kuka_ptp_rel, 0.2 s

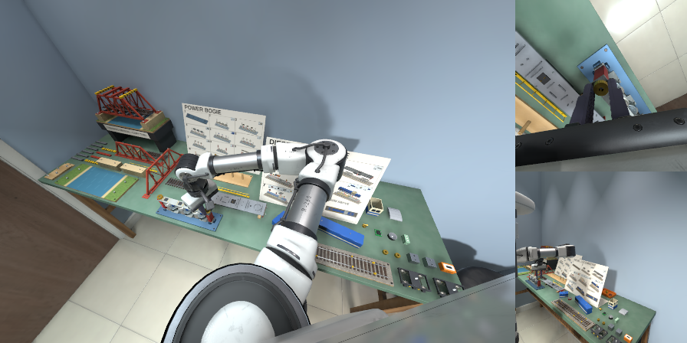R joints 49 94 -99 125 -91 81 -141, 621 88 99, -1 0 -100, -61 80 0, 21. Torso joints 682. Base. Camera 247 -19 673, 66 -16 -73, -23 -97 0

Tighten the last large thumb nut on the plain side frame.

PTP_REL {A1 0.07, A2 -0.53, A3 0.09, A4 0.24, A5 -0.80, A6 0.37, A7 25.76}
GRIP(15.8)
SET_torso({t1 1.1})
